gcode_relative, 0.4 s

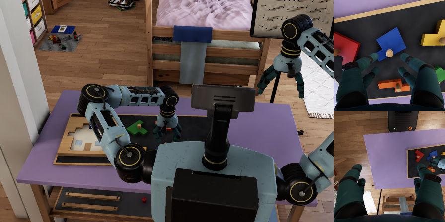R 383 -199 1174, 0 0 -100, 0 100 0, 112, tips 19 -66 131, 19 66 131, -19 66 131, -19 -66 131. L 462 185 817, 0 0 -100, 4 100 0, 43, tips 18 30 131, 19 -30 131, -19 -30 131, -19 29 131. Base. Camera -613 41 1860, 76 10 -64, 15 -99 1

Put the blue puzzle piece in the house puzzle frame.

T2 G91 G1 X-0.1 Y1.2 Z-4.1 A0.0 B0.0 C0.0 S37.4
T2 M100 (thumb) 0.0 -6.0 0.2
T2 M100 (index) 0.0 5.1 0.2
T2 M100 (middle) 0.0 5.2 0.1
T2 M100 (ring) 0.0 -6.3 0.0
